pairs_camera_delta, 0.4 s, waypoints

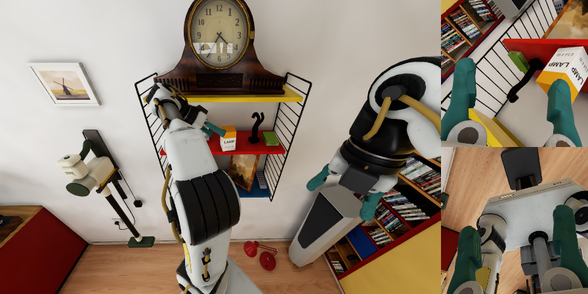R 220 94 276, 0 81 59, 72 41 -56, 72. L -19 -48 501, 74 44 50, -54 -5 84, 72. Camera 1913, 0 -81 -59

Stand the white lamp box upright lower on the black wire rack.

R: position x=+0 y=+0 z=+0 | L: position x=+25 y=-5 z=+18 rotation rx=-4.9 ry=+14.7 rz=-28.9
